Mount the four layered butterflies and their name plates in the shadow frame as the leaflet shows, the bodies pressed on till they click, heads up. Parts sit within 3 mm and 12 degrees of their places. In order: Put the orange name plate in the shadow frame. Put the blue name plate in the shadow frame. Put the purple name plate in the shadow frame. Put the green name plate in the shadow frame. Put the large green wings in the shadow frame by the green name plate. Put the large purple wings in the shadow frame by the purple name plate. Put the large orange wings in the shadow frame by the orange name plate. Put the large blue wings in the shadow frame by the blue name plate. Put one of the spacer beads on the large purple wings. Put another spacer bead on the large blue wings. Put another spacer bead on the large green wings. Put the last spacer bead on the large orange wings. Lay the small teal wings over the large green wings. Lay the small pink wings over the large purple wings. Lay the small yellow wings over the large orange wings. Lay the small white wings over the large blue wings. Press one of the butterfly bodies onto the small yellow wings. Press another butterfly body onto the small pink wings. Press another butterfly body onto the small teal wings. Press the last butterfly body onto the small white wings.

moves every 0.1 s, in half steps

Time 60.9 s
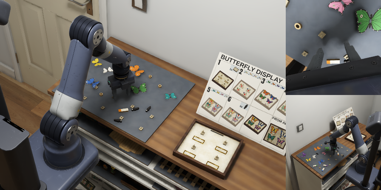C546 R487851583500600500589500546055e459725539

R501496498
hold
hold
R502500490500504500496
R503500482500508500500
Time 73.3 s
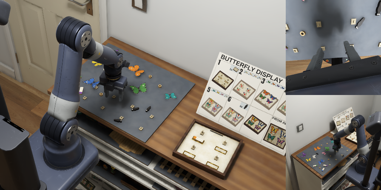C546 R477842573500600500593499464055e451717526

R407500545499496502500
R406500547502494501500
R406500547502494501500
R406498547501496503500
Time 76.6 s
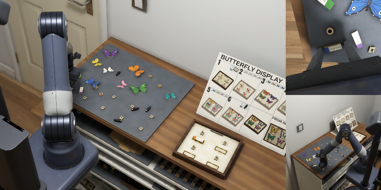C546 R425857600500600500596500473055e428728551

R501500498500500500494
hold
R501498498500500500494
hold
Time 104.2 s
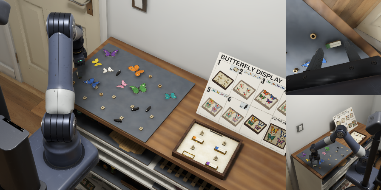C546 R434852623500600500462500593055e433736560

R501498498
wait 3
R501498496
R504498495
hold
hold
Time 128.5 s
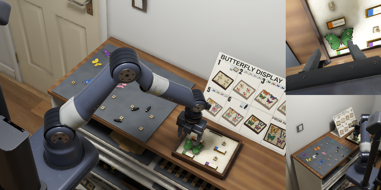C546 R557845519499600499587500450070e492733509

R445484586500492500500
R442490587502490501500
R443494590502490501500
R443496591502490501500
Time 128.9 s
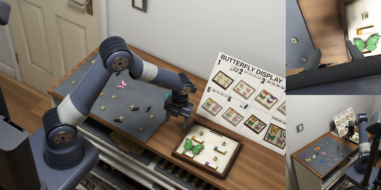C546 R545842538499600499590500456067e484729517

R441498591502490501500
R442498589502490501497
R443500590500490500500
R443500590500490500500
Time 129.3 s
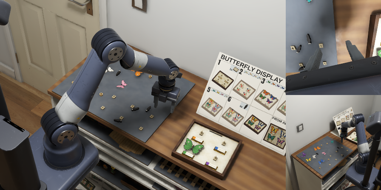C546 R534842556499600499593500462064e478728526

R444500588502490501500
R444500588502490501500
R444498588502490501500
R444498588502490501500
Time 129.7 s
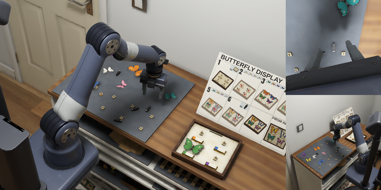C546 R521842579500600499596500471064e473729535

R442498589502490501500
R443498590502490501500
R444500588502490501500
R443500590502490501500
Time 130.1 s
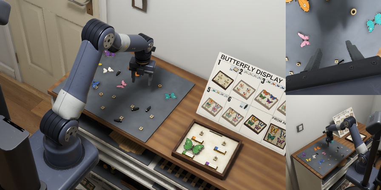C546 R509842599500600499598500478064e468732545

R444498588500490500500
R444498588500490500500
R444498588502488501500
R445498586502488501500
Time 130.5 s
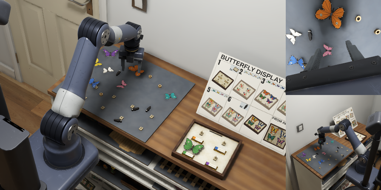C546 R496842619500600499599500486064e463738556

R445498586502490501500
R444500588502490501500
R442500587503490499500
R445500586503490499500
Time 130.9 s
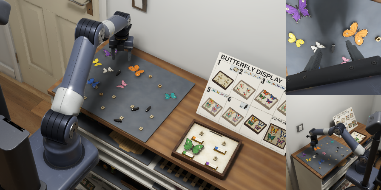C546 R484842639500600500600500494064e457747567

R445502586502490501500
R448512583500492500500
R454522572500496500500
R464530554502498501500
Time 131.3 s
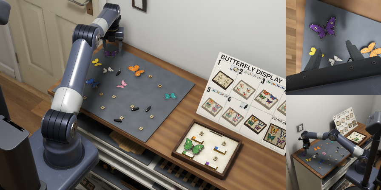C546 R473845657500600499600500500064e453764578

R479532531502498501500
R492528514
R499520504
R498510499
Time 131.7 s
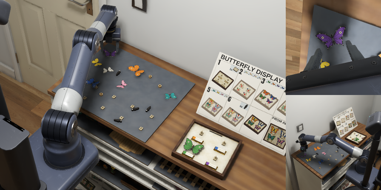C546 R470852662500600499600500500064e451772582

R501500498
hold
hold
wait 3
R502498494
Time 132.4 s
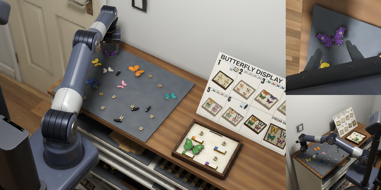C546 R470852662500600500600500500064e451772582

hold
hold
hold
R503506499
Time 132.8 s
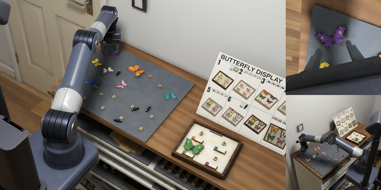C546 R470852662500600500600500500064e452772582

R503514499
R503522499
R503524499
R501520498
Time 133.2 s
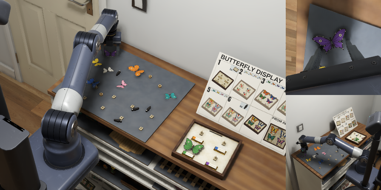C546 R471857662500600500600500501064e452774583

R501512498
hold
hold
R501498496502500501497
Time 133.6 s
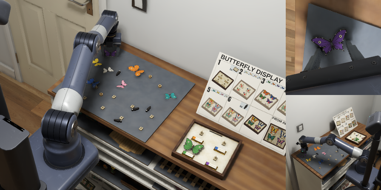C546 R471858662500600500600500501064e452775583

R501498496500500500497
R501496498500500500497
hold
R499498497500500500497
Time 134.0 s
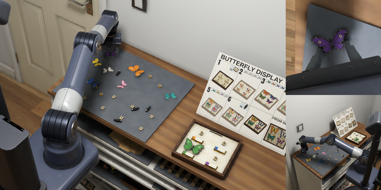C546 R471858662500600500600500501055e452775583

hold
R501498496500500500497
R501498496
R501498498500500500497
